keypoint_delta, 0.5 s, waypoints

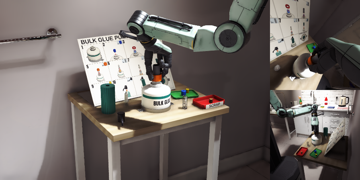R 82 462 1467, 0 100 0, 68 0 73, 40, tips 19 24 149, 31 83 150, 8 83 150, -14 49 79. Camera 607, 0 34 94, 100 1 0

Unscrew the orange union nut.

R500501500537499500460500497t501514497i499495498m500495498r500500495
